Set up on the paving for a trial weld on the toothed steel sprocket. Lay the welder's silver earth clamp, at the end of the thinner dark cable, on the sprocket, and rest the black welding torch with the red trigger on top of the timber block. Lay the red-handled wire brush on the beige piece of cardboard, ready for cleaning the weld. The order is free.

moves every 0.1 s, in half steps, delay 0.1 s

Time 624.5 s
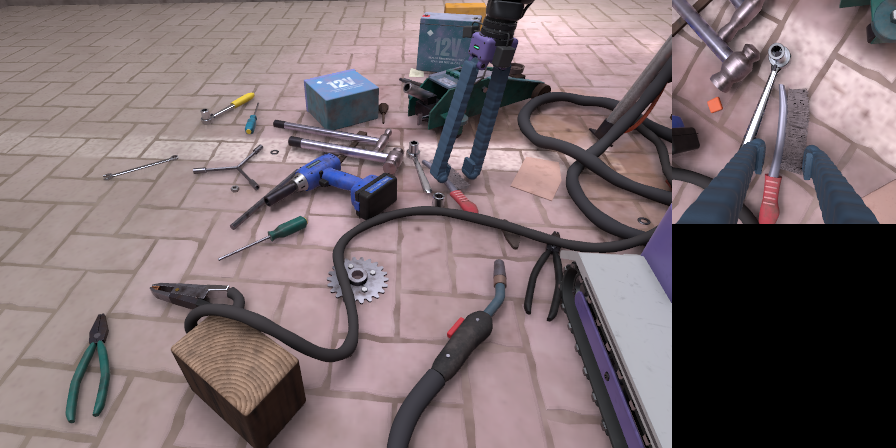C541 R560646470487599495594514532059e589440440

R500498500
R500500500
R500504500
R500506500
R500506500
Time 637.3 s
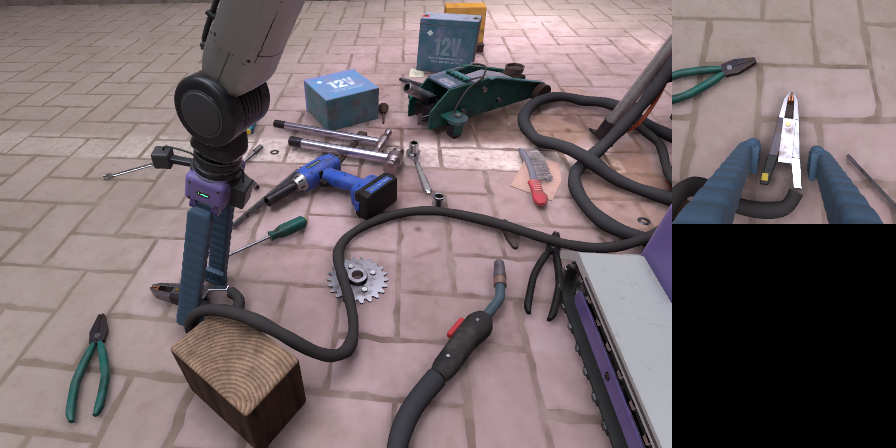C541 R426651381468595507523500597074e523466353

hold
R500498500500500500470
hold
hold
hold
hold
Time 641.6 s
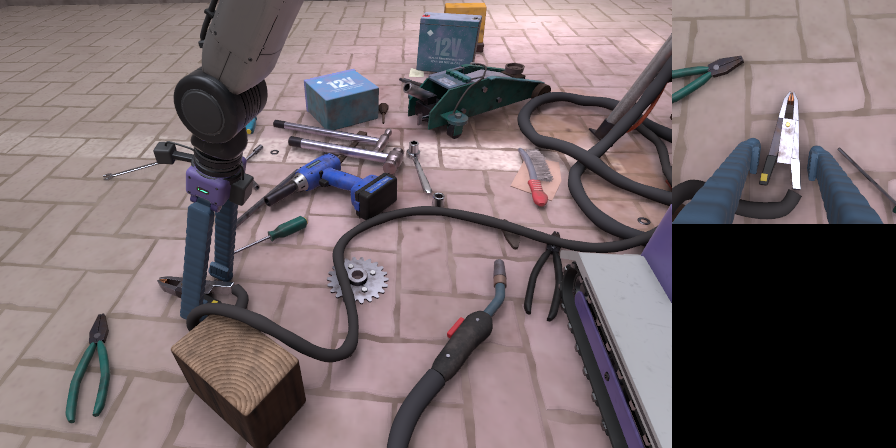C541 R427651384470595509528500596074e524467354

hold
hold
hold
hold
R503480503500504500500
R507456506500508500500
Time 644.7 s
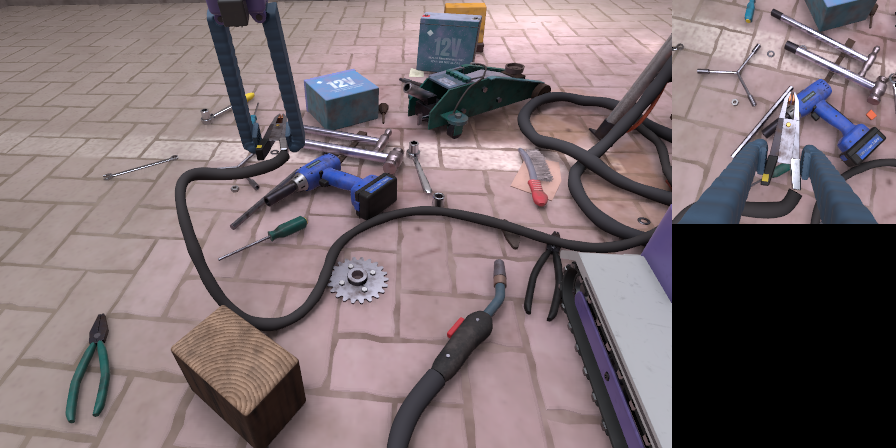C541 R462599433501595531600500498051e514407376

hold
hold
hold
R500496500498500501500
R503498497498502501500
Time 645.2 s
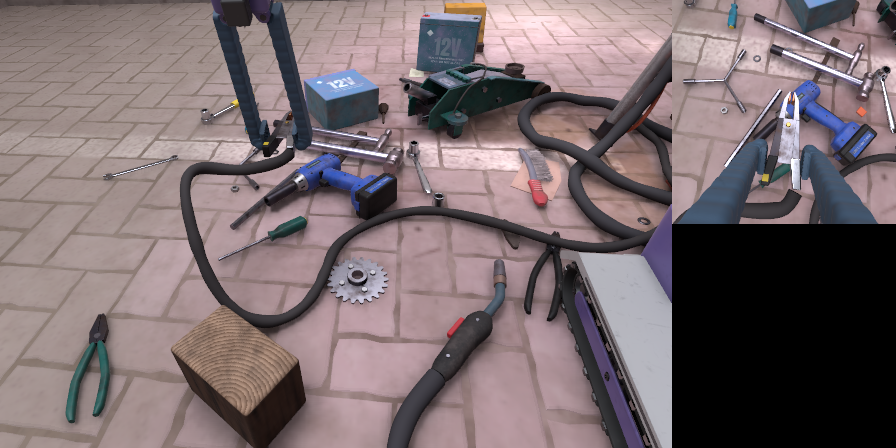C541 R464599435503595532600500492051e515408377

R514506481498508501500
R525518461498514501500
R536530444498522501500
R544538429498528501500
R548540424498528499500
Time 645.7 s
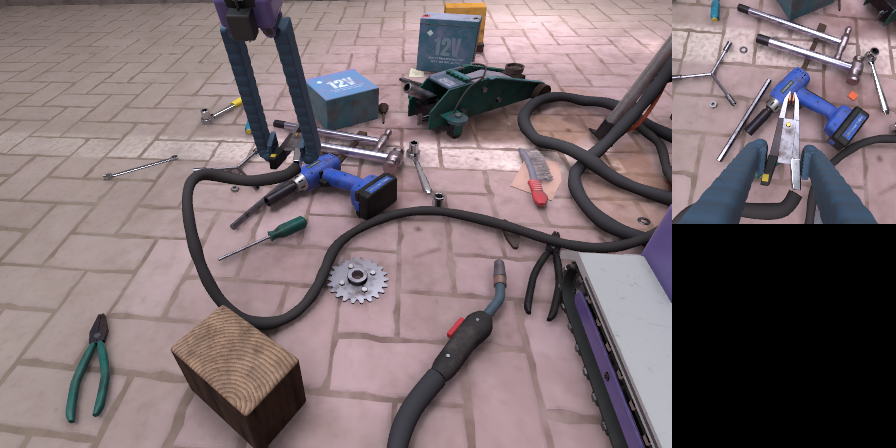C541 R469604427506595530598500481051e514410374

R550542425498528499500
R552546423498528499500
R549548426500526500500
R547552428500524500500
R546558432498522499500
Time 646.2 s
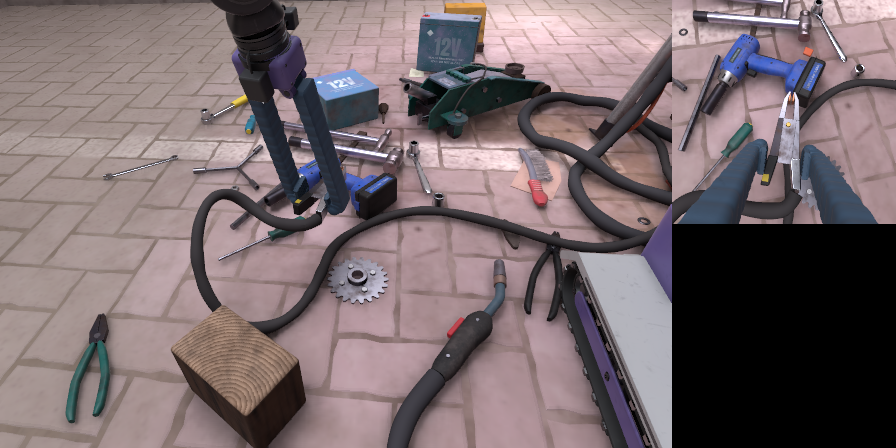C541 R483617407514595528590500456051e510418363

R543560435498520501500
R538560444499516502500
R529548456499512502500
R521534470499508502500
R511514484
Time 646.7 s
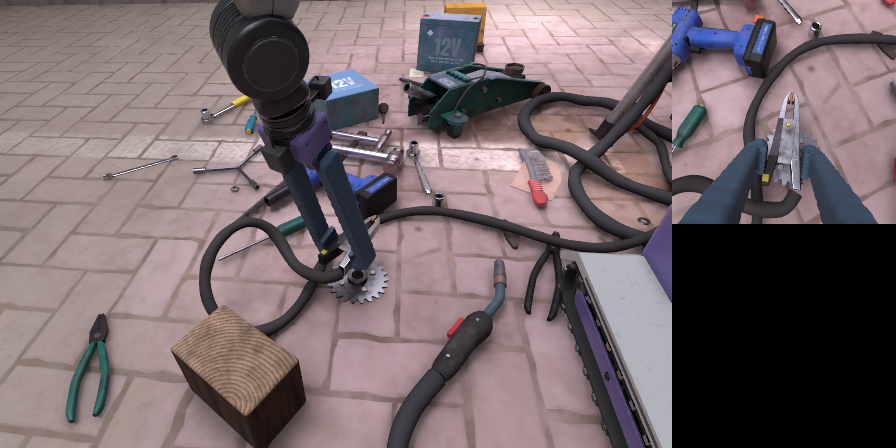C541 R494634391519595525581500441051e510432354

R504502495
hold
hold
hold
hold
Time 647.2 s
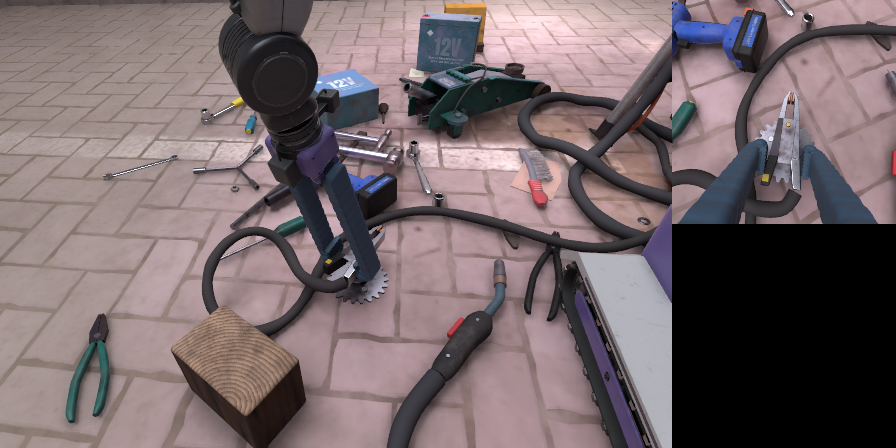C541 R495636389518595524580500440051e510433354

hold
hold
R498500499500506500500
R498508499500514500500
R499514502499522502500
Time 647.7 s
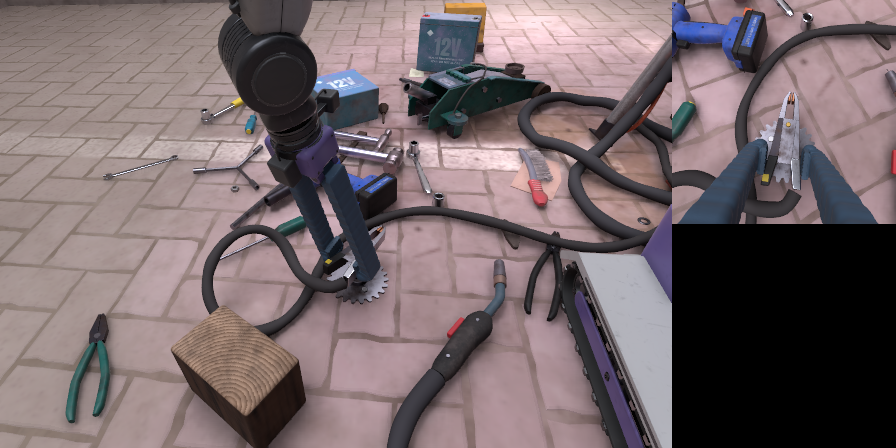C541 R495637389519595524579500438051e510434354

R498516501501528504500
R498516501501528502500
R500516500501526502500
R498512501501520502500
R498506499501512502500
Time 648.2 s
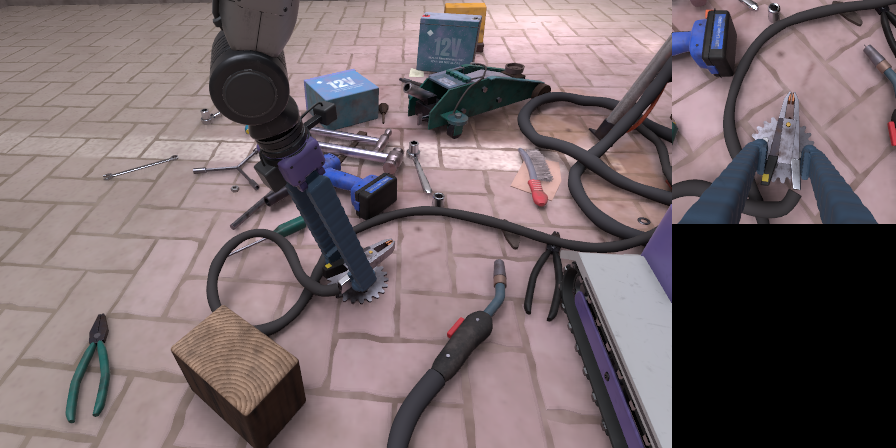C541 R495642389525595518561499421051e514444356

hold
hold
R500496500
R500496500500502500500
hold
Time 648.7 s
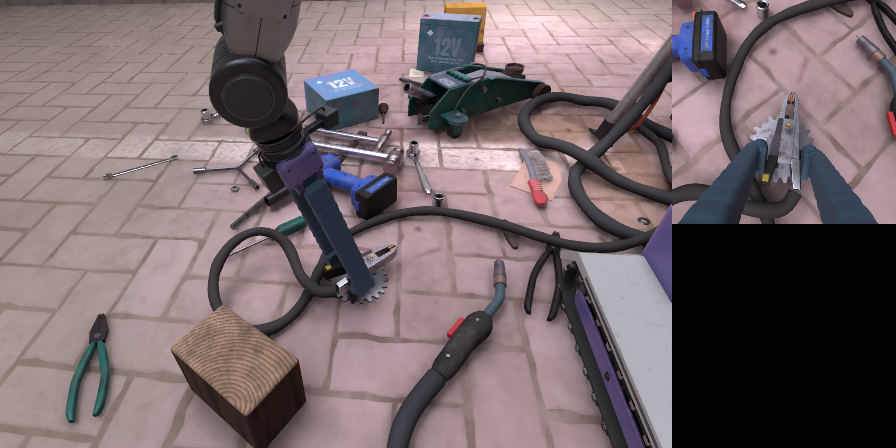C541 R495643389525595518557500418051e515446356

hold
hold
hold
hold
R498496501500504500500
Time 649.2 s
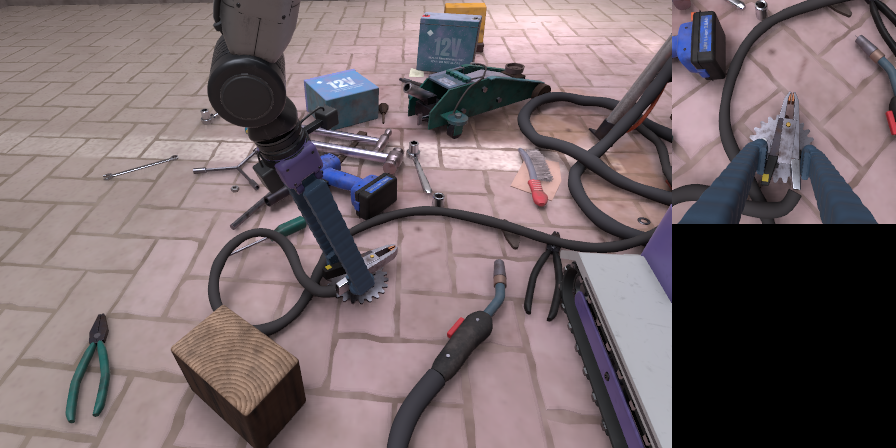C541 R495643389525595517556500417051e515446356

R498498501500510500500
R497502503500516500500
R499502504501518502500
R499502504501514502500
R498500501501508502500
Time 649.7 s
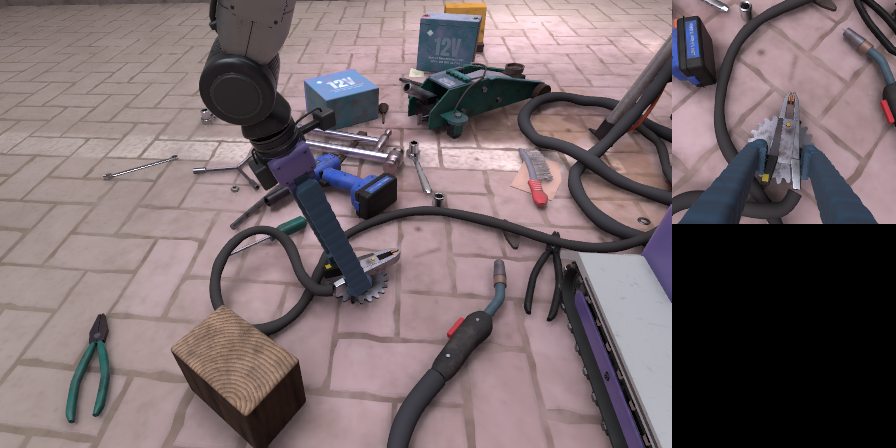C541 R495644389527595514546500411051e517450358

R499502502
R500504500502502501500
R500506500
R500506500
R500506500
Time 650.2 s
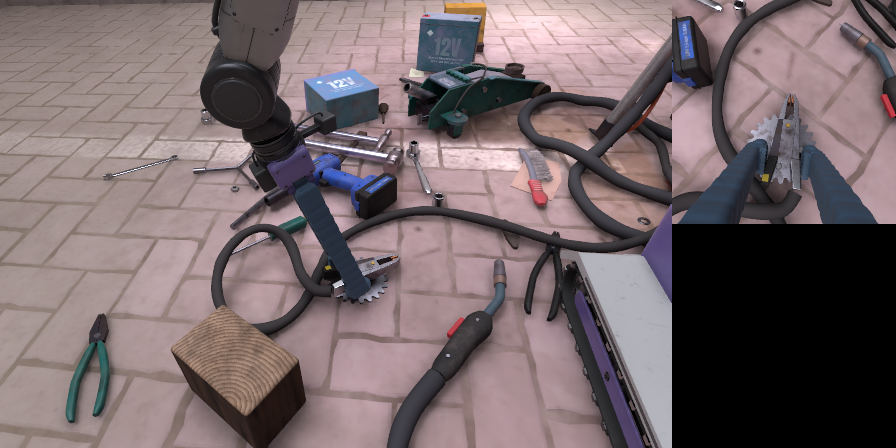C541 R494646389528595514543500410052e518452358

R500494500
hold
hold
hold
hold
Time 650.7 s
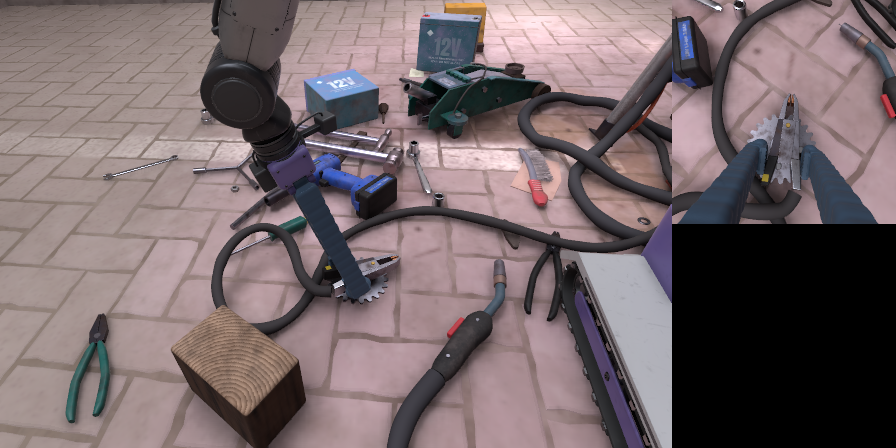C541 R495646389528595513543500410051e518452358

hold
hold
hold
R500498500500500500520
hold
hold
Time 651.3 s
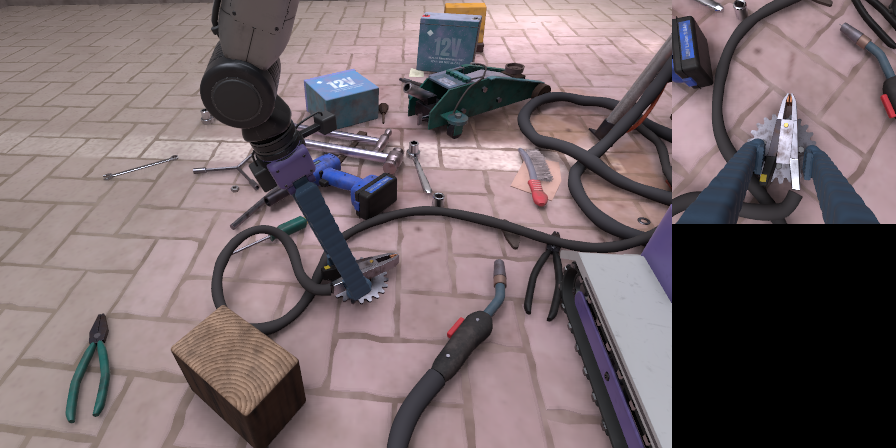C541 R494646389528595513543500410070e518452358

R500498500
hold
hold
R498482499
R494464498
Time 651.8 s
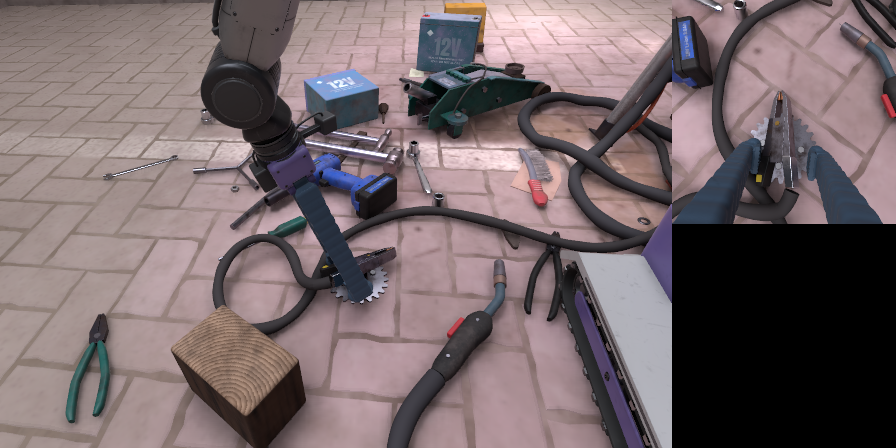C541 R495646389527595514543500410072e518452358

R493456496
R497456495
R504444493
R510434488498498499504
R526438472495492503500
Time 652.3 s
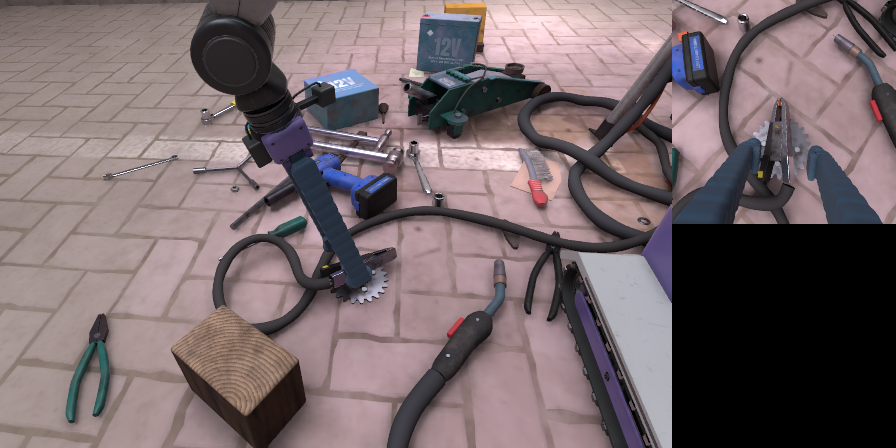C541 R494633388526595514544501410072e513438359

R543450456493490504500
R550462447488488507507
R553478444478488511500
R546490455476490510507
R530494473484494506500
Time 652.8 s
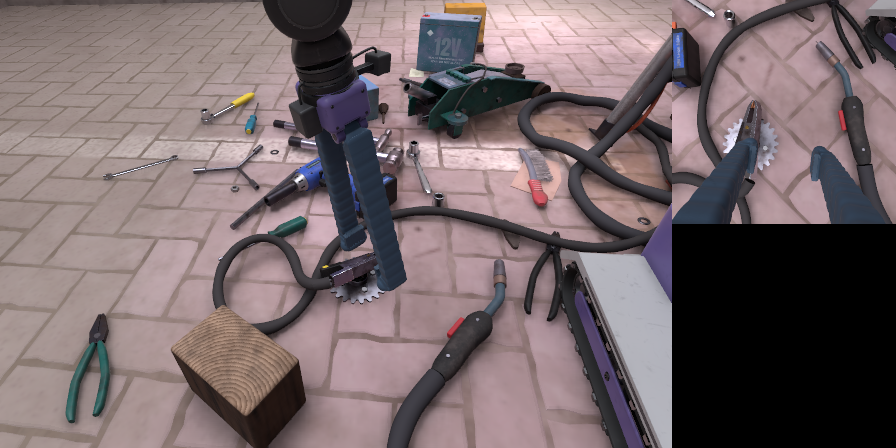C541 R506623375516599506553496416088e509414361

R518498486491498502500
R516500488494498500500
R516498486495498503500
R514496485495498503500
R514498485495496503500
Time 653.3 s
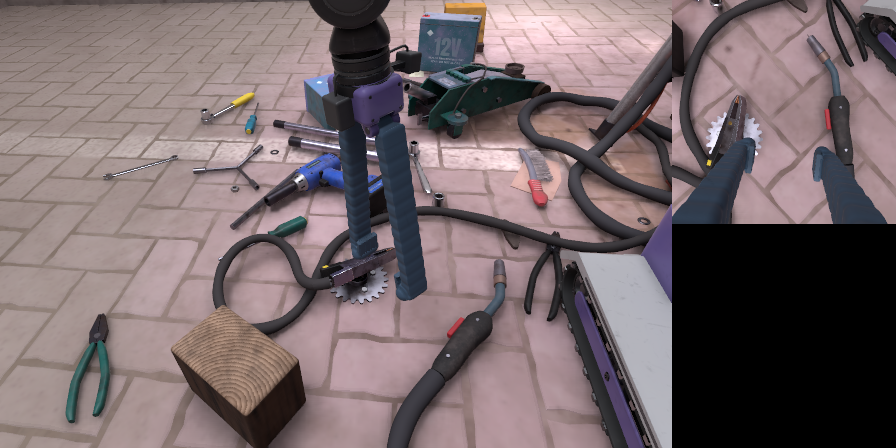C541 R511623370511599500556493418090e510410366

R514498485495496503500
R515498483495498503500
R512498485495498503500
R520500479497494503510
R547504457503488503500
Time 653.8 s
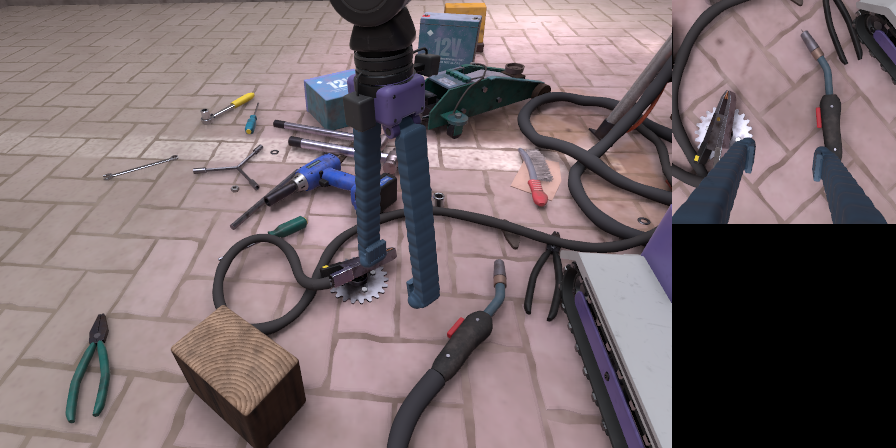C541 R514623366509600496559492420090e511410368

R566510435507484506500
R570520426506484508500
R562528432504484509500
R549532449498486508500
R532526467495492505500
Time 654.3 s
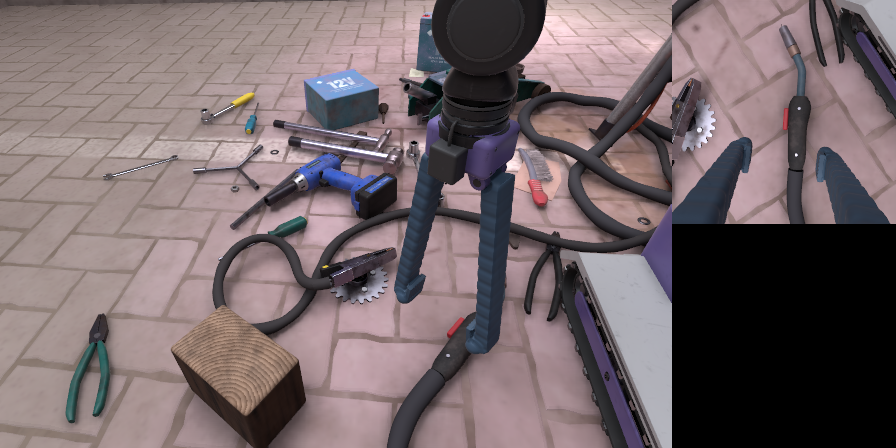C541 R531628350502600502571500429100e507416355

R515514483
hold
hold
R500522500500498500478
R501546498500496500464
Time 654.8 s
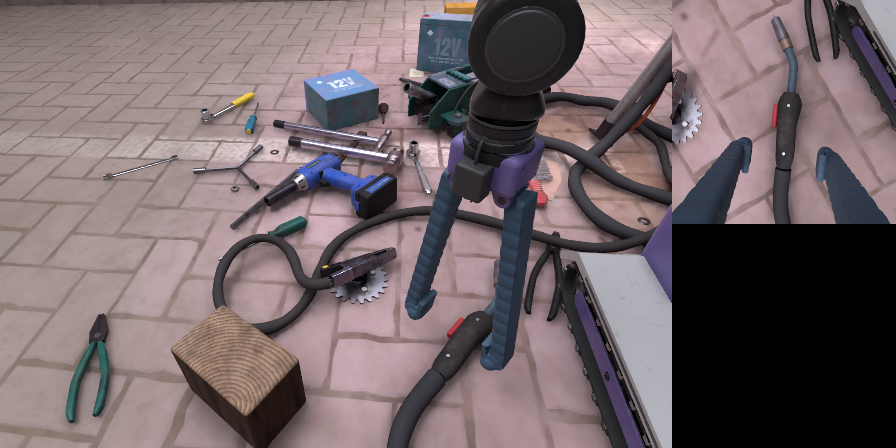C541 R534632347501600500572500431099e508421355

R503550497
R501542498499498502500
R498536499
R500530500
R500528500
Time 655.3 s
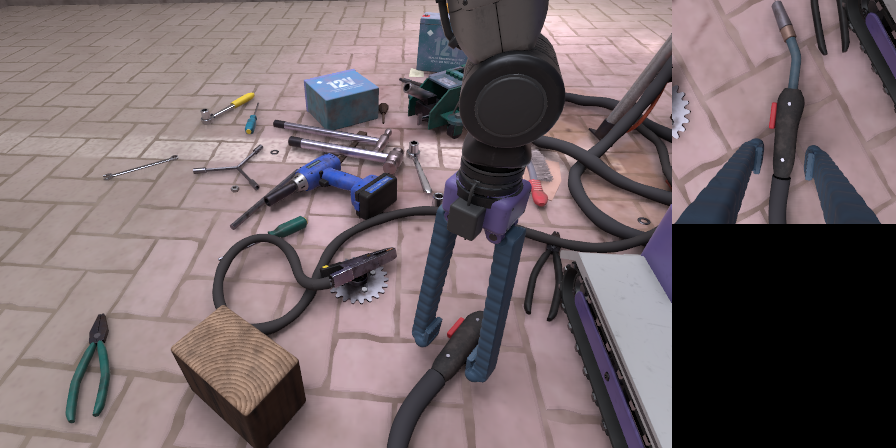C541 R534644346501600499574499432064e510432354

R502526499
R500520500
R500512500
R500510500
R500508500
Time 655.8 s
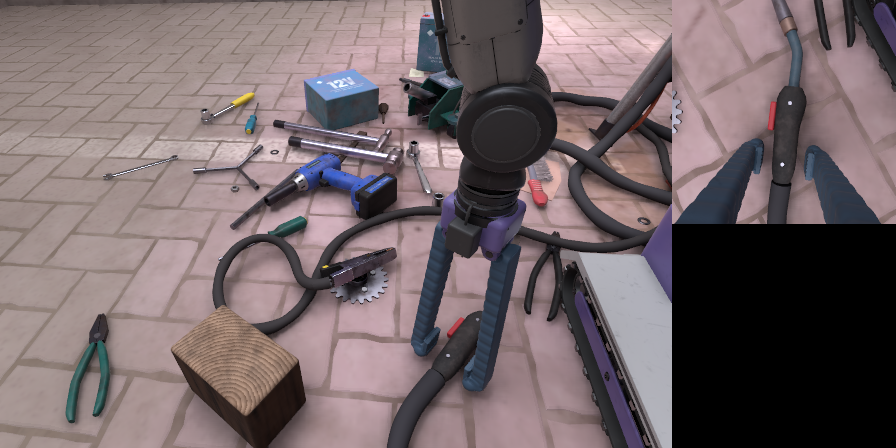C541 R534650346501600499574499432064e512439354

hold
hold
hold
R500498500500500500463
hold
hold
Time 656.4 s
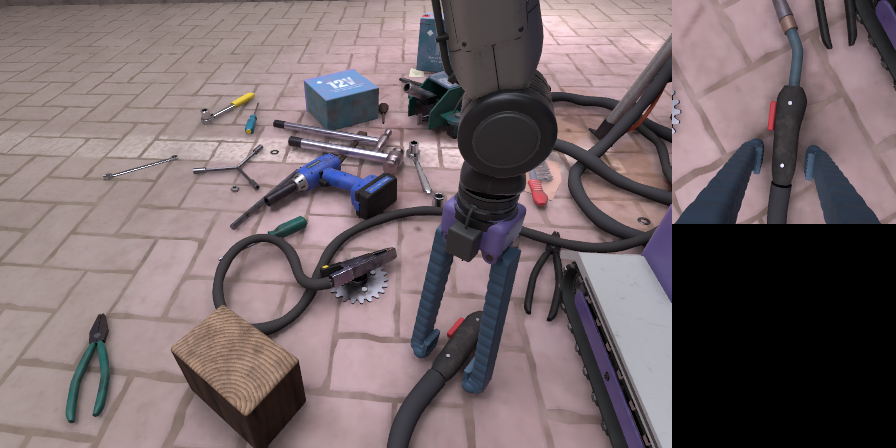C541 R534652346500600500574500432063e512440353

hold
hold
hold
hold
hold
R496480501
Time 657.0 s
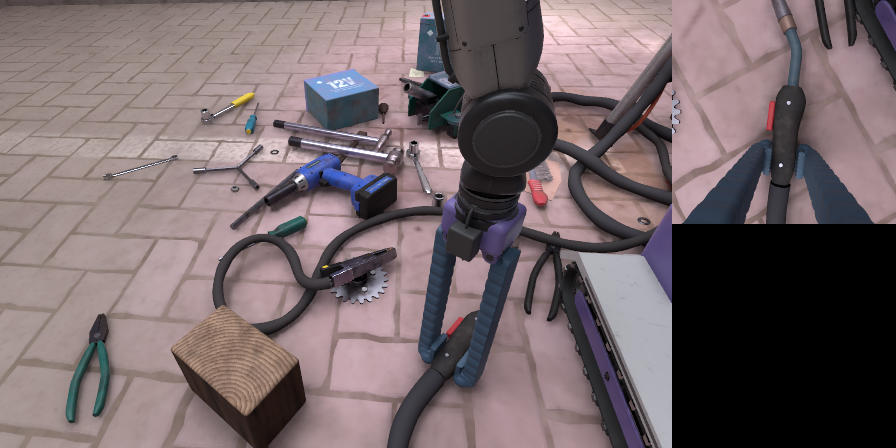C541 R534651346500600500574500432034e512440353

R491458502
R489432503
R485410502501500498504
R481398503
R478400504
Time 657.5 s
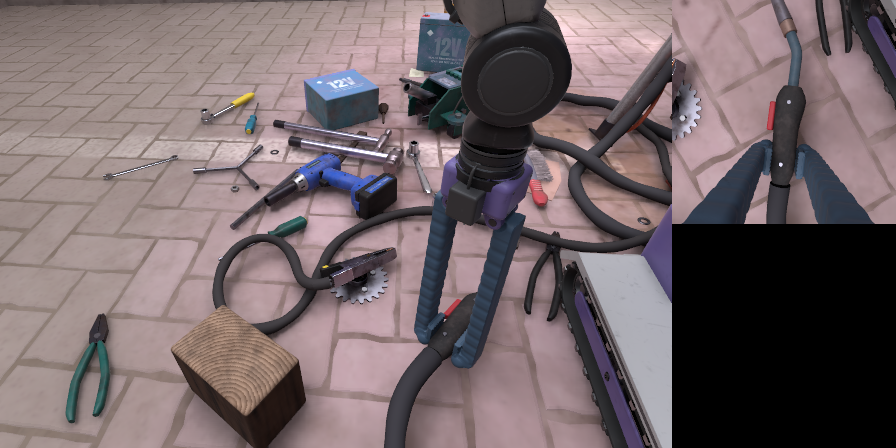C541 R531636346499600500574501433034e509427354

R469402506501500498500
R456408509501498498500
R441416513499498498500
R427426515498496499500
R416442518500496500500
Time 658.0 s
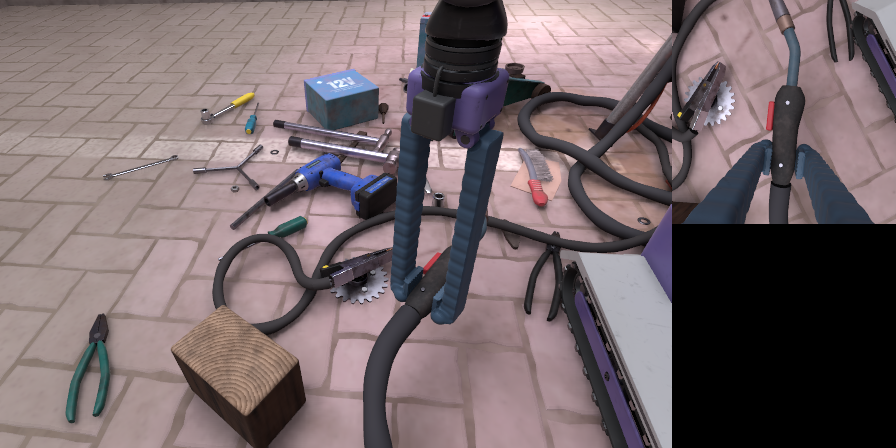C541 R520612348501600500576500435034e505401353

R409456521500496500500
R403470521499494502500
R400482524499494502500
R400486524501496504500
R400488522501496504500
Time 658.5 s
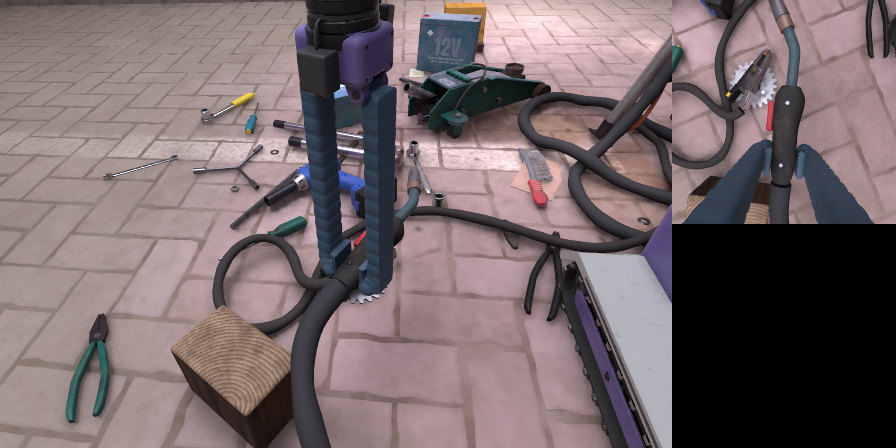C541 R495605354502600500581498441034e505391351

R403490519501494504500
R404490517499494504500
R403490506498496508500
R405494492495496509500
R423496472490496512500
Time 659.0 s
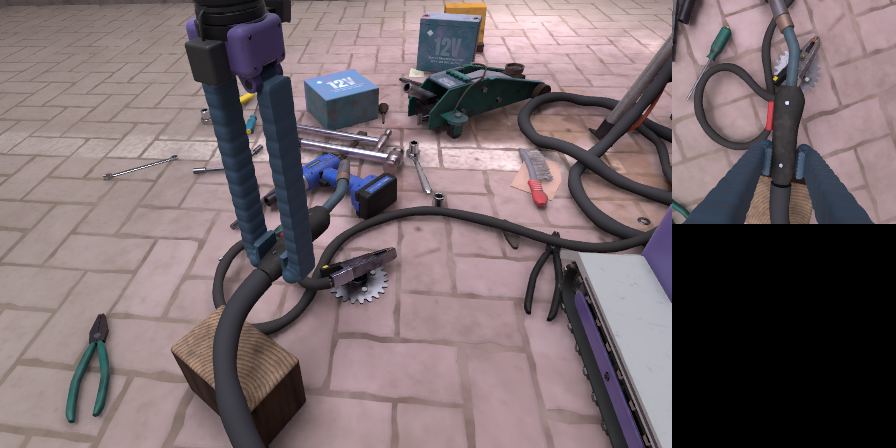C541 R469604357501600499585499447034e505396350

R444498454486494515500
R457498445485496517500
R468498443484498512500
R476498444483498510500
R480498445483496510500
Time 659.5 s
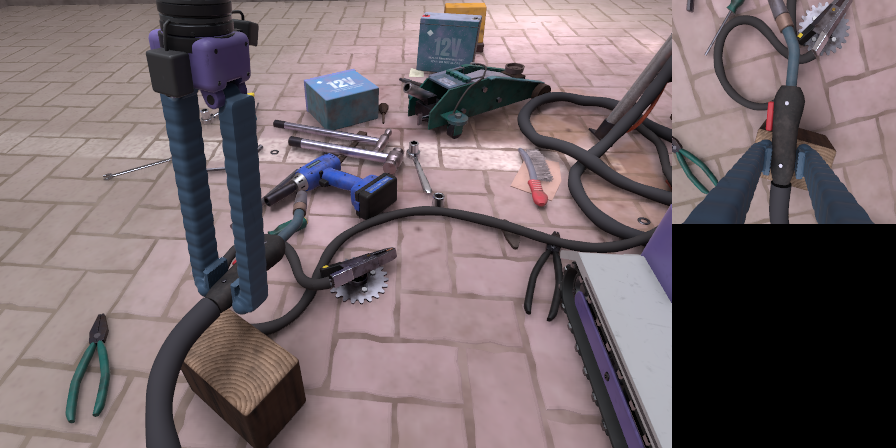C541 R455605344491599487588502452034e504399349

R477498440482496512500
R476498429480496511500
R477500427480496511500
R480500438483496510500
R487498457486498506500
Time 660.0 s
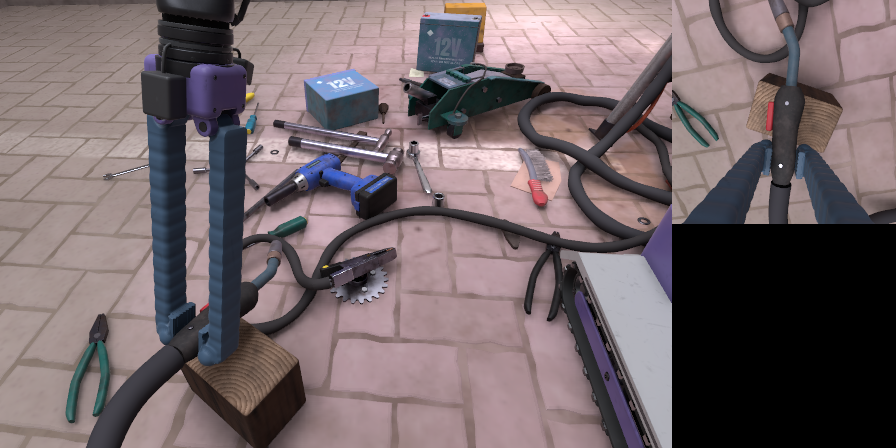C541 R448606325482594471590504456034e504404348

R495496480
hold
R504496499
R504494499
hold
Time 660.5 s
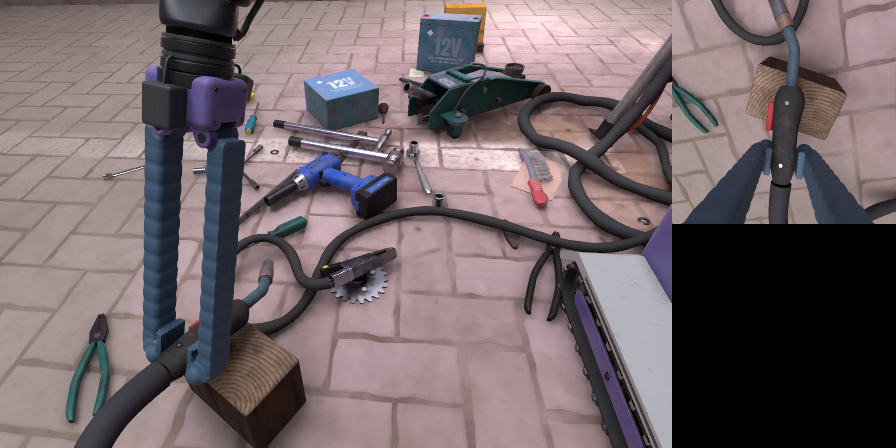C541 R446606321480592467590504456034e505407348

R502500501
R502516501
R502526499498500499500
R502528499
R500524500
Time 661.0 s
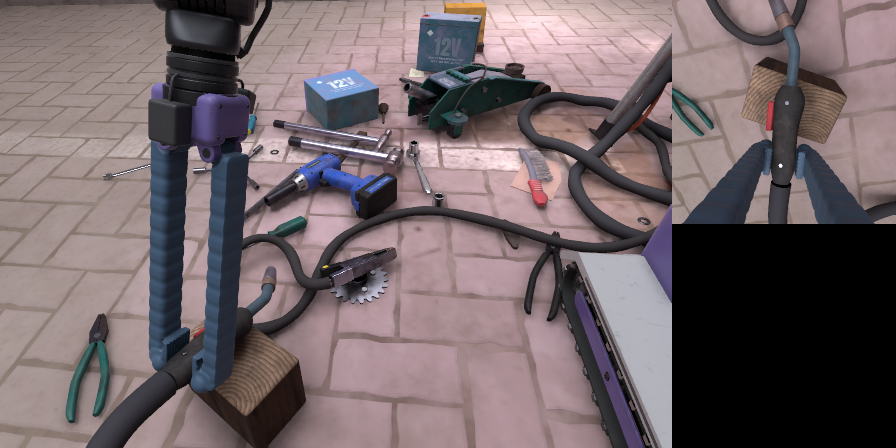C541 R447611321481592466590503456034e505412349

R502520501
R499512502
R502512501
R502514499
R502514499
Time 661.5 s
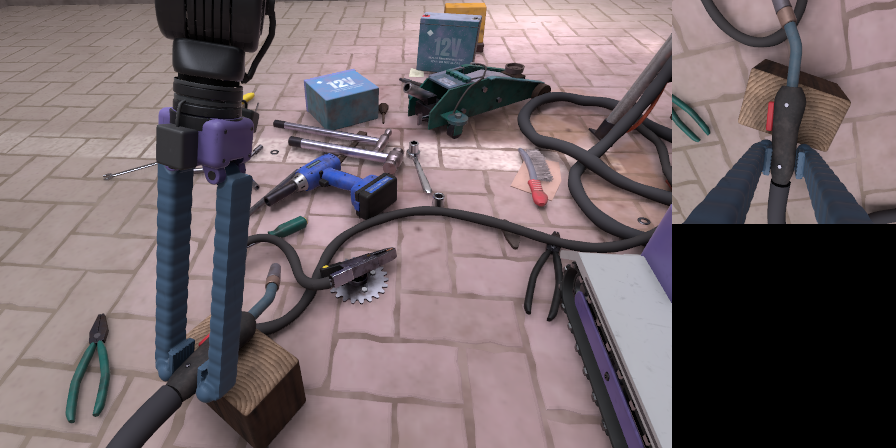C541 R447617321481592467590503456033e505418348

R502514501
R502512501
R500510500
hold
R502500501
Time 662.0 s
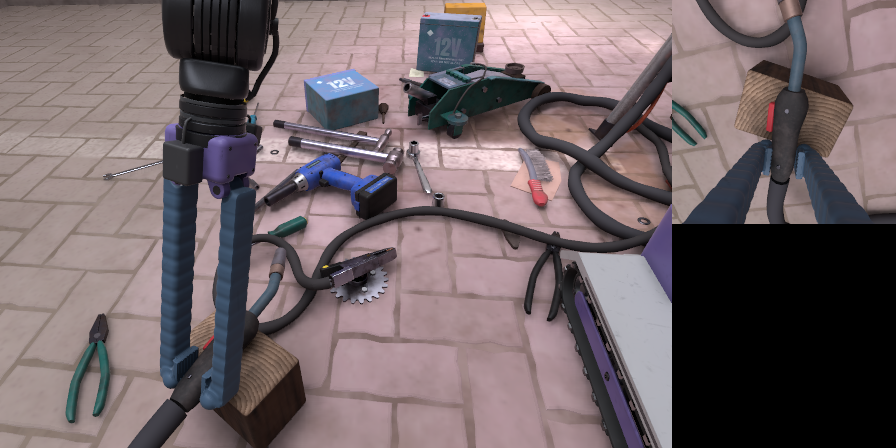C541 R447620321481592467590503456033e506422348

R500500500
hold
R500494500500500500500
hold
hold
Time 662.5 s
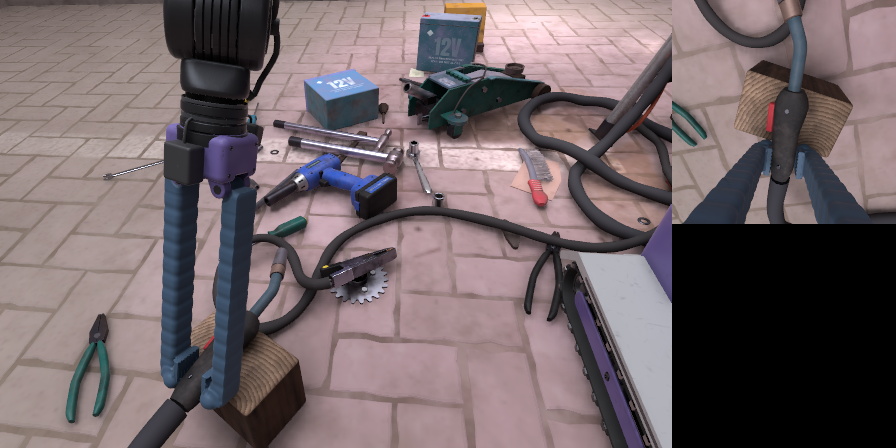C541 R447620321480592467589503455033e506422348

hold
R500494500500500500500
hold
hold
hold
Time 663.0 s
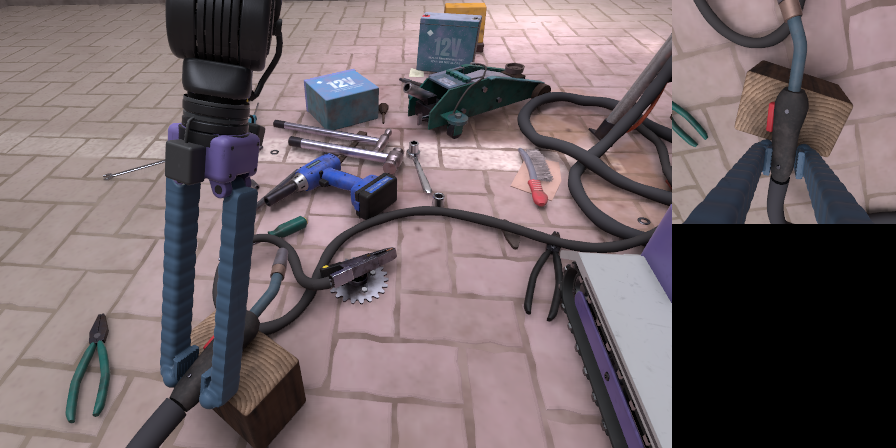C541 R447620321480592467589503455033e506422348

R501498498500498500521
hold
hold
R502498501
hold
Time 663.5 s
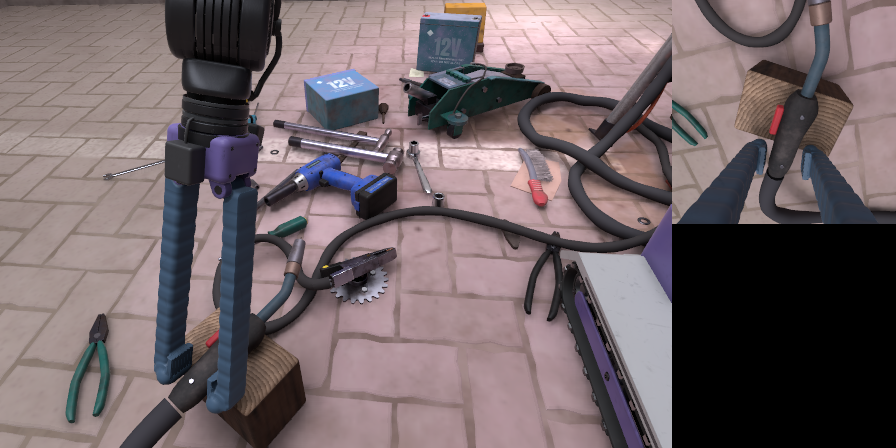C541 R447620321480592466589503455054e506422348

hold
hold
hold
R500482500500498500510
R501462498500498500515
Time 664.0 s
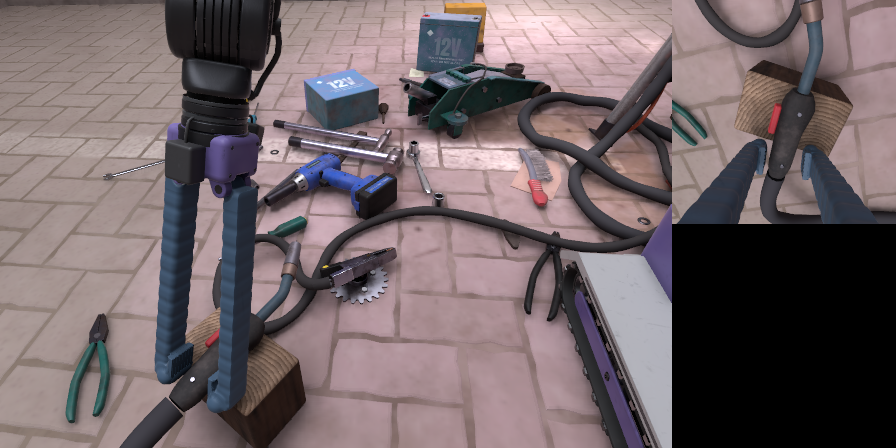C541 R447620321480592466590503456054e506422348

R501438498
R501422498
R500412500
R502412501
R502430499
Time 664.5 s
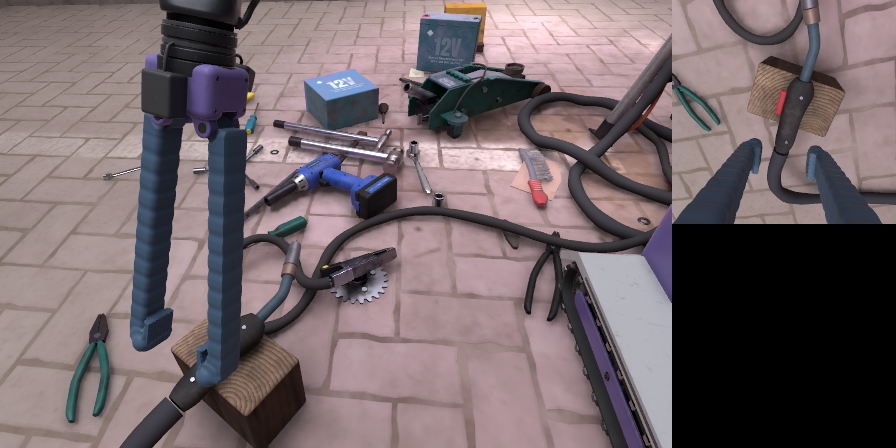C541 R447601321479592467590504456069e504404349

R502448499
R503474497
hold
hold
R500496500
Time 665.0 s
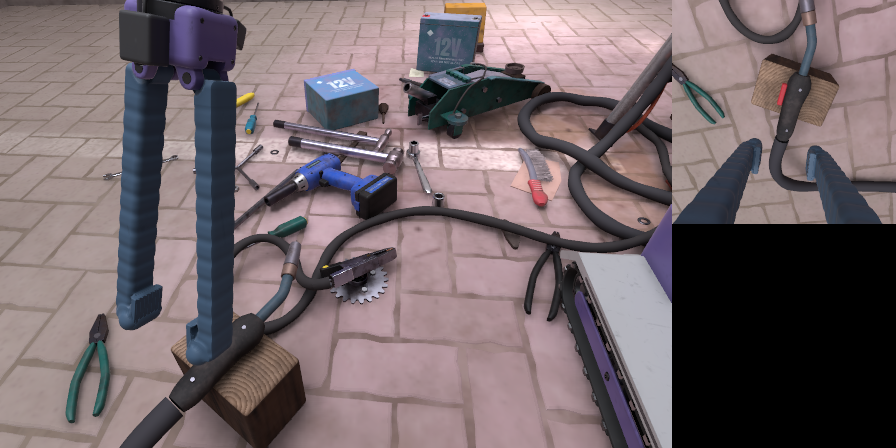C541 R447593321480592466590503456069e504393348

hold
hold
hold
hold
hold
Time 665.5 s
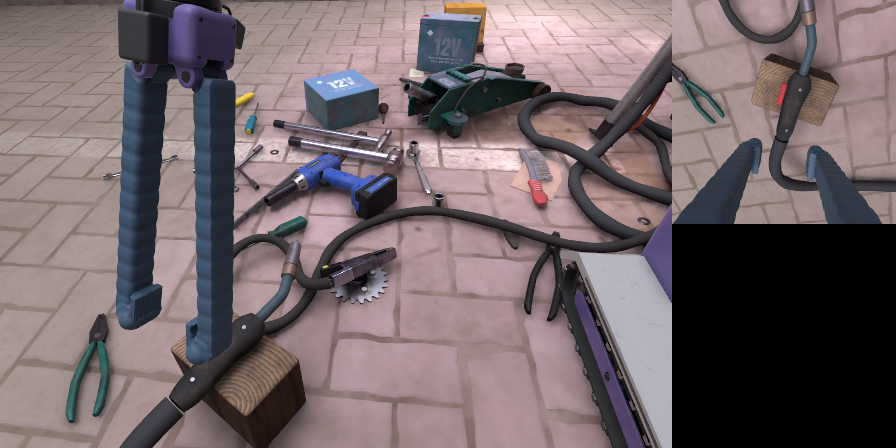C541 R447592321480592466590503456069e504393349

hold
hold
hold
hold
hold
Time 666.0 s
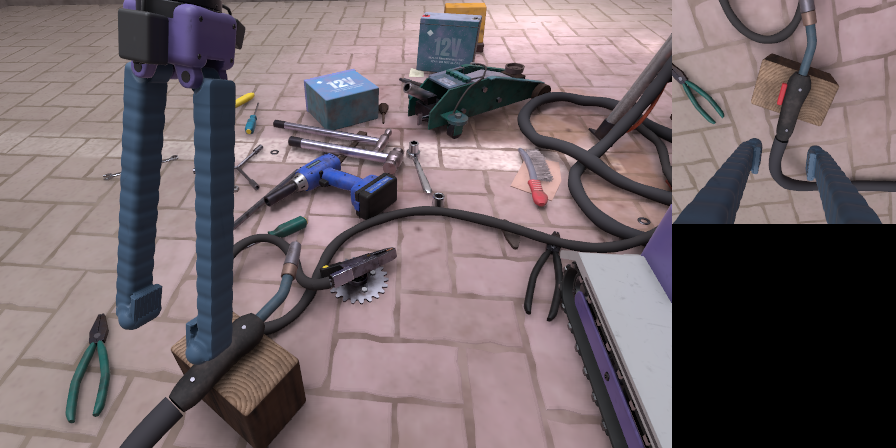C541 R447592321480592466590503456069e504393349

done
